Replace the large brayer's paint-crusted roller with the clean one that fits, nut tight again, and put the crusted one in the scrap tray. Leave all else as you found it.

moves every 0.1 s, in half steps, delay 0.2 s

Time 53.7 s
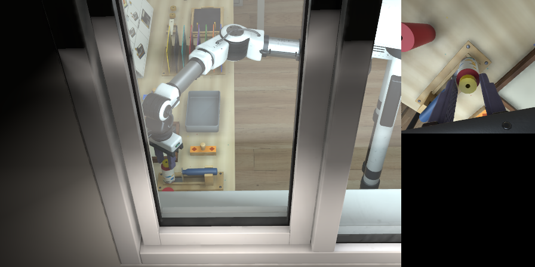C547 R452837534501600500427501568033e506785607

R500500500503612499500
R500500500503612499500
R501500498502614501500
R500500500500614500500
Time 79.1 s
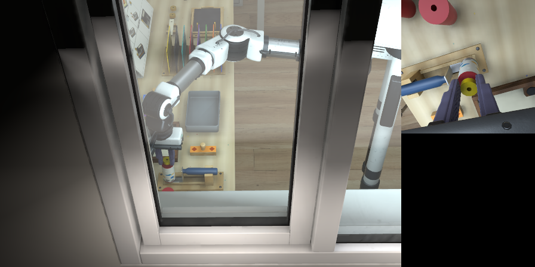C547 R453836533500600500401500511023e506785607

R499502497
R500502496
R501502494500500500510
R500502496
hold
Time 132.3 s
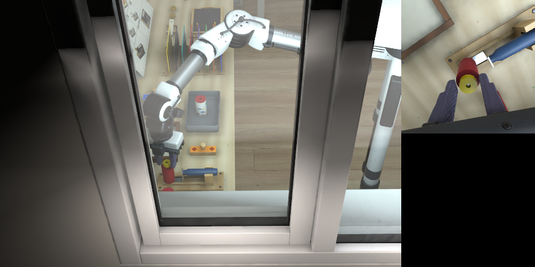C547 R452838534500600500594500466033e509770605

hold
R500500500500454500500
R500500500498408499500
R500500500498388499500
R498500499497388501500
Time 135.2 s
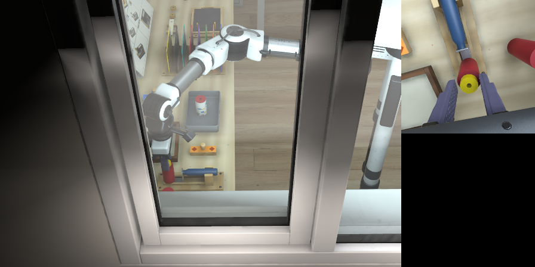C547 R452837534500600500502500400033e506785607

R500500500500434500500
R501498498500474500500
R500500500
R500500500500500500467
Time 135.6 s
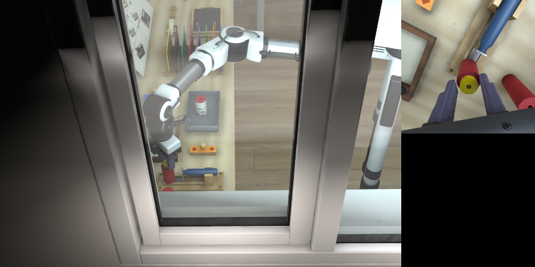C547 R453838534500600500566500425033e506786607

hold
hold
hold
hold
hold
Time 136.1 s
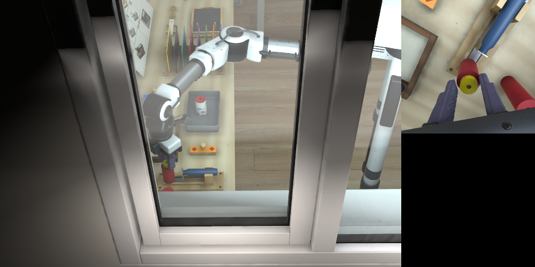C547 R453838534500600500568500426033e506786607

R500500500500508500500
R500500500500546500500
R500500500502588501500
R500500500502608501500
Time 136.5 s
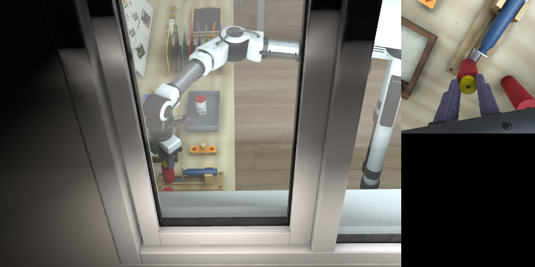C547 R453838534500600500566500425024e506786607

R500500500502612501500
R500500500500614500500
R500500500500614500500
R500500500503614499500
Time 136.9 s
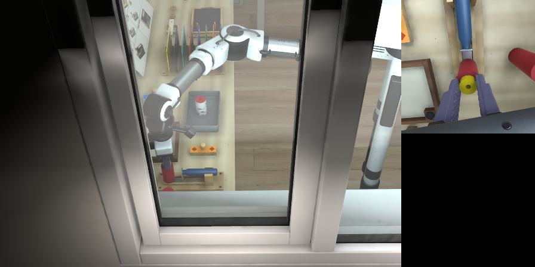C547 R453838534500600500501500400024e506785607

R500500500503612499500
R500500500503612499500
R501500503501614498500
R501500503501614498500
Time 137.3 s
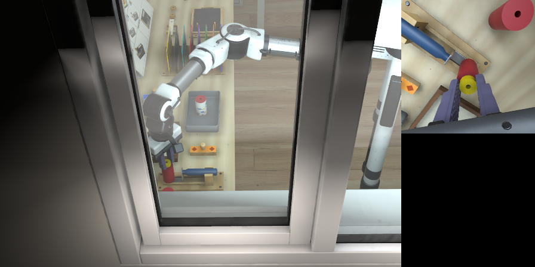C547 R452838534500600500427500432024e506783607

R502500501503612499500e498498495
R500500500504612497500
R500500500501614498500
R500500500501614498500
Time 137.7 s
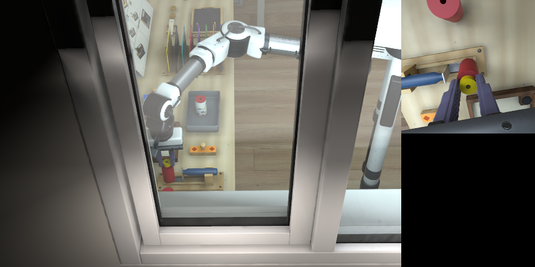C547 R452838534499600500400499508024e506782608

R502500501503614499500
R502500501503612499500
R501500498501612498500
R500500500501614498500
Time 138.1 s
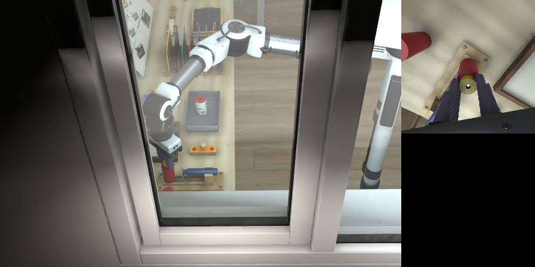C547 R452838534500600500439500579024e506780607

R501500498501614498500
R500500500500612500500
R501500498502612501500
R500500500503614499500
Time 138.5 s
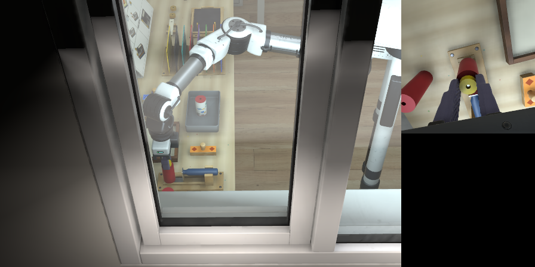C547 R452838534500600500517500599024e507778607

R500500500501614498500
R500500500500614500500
R500500500500612500500
R500500500503612499500
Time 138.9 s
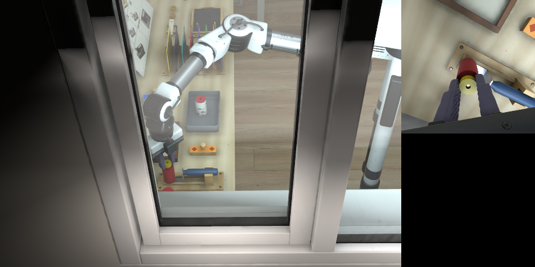C547 R453838534500600500584500554024e507775606

R500500500501606498510
R500500500501568498500
R500500500500526500500
hold
